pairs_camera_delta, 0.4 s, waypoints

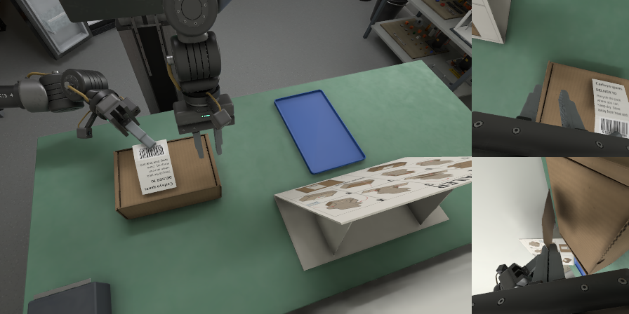R -197 -31 574, 75 66 -7, -11 24 96, 0. L -58 -15 560, 4 73 68, -97 20 -16, 30. Base. Camera 629, 4 -49 -87

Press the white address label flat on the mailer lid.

R: position x=+0 y=+8 z=+16 rotation rx=+10.8 ry=-2.4 rz=+1.9 grip=-1 | L: position x=-39 y=+19 z=+0 | base forward=+0 left=+0 turn_left=+0.0
